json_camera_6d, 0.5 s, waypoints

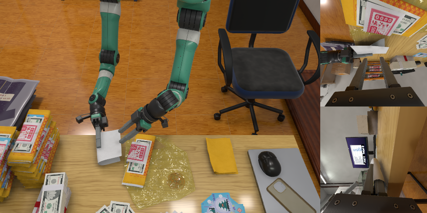R -247 160 1135, 18 75 -64, 10 63 77, 2. L -145 112 1075, -70 54 46, 17 75 -64, 38. Base. Camera 998, 2 -65 -76
{"right": {"position": [-0.247, 0.160, 1.135], "rotation": [-0.980, 0.197, -0.039, 0.096, 0.631, 0.770], "gripper": 0.002}, "left": {"position": [-0.145, 0.112, 1.075], "rotation": [0.693, 0.370, 0.619, 0.167, 0.753, -0.636], "gripper": 0.038}, "base": [0.000, 0.000, 0.000]}

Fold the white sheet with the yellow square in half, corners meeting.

{"right": {"position": [-0.247, 0.162, 1.142], "rotation": [-0.985, 0.117, -0.127, -0.023, 0.639, 0.769], "gripper": 0.000}, "left": {"position": [-0.146, 0.111, 1.075], "rotation": [0.693, 0.369, 0.619, 0.167, 0.754, -0.636], "gripper": 0.038}, "base": [0.000, 0.000, 0.000]}
